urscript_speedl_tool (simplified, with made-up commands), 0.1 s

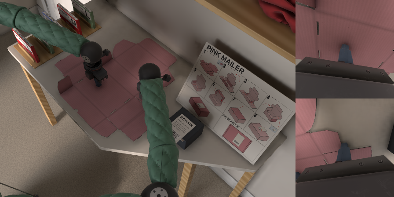R 4 1170 771, 0 100 0, 69 0 -73, 0. L -229 1170 884, 0 100 0, 68 0 -73, 0. Base. Camera 1185, 0 82 57, 100 0 0

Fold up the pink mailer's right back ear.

right: speedl(in_tool([-0.004, -0.006, -0.084, 0.52, 0.01, 0.01]), a=5)
right: rq_move(255)
left: speedl(in_tool([0.000, 0.000, 0.000, 0.00, 0.00, 0.00]), a=5)
left: rq_move(255)
set_base([0.000, 0.000, 0.00])
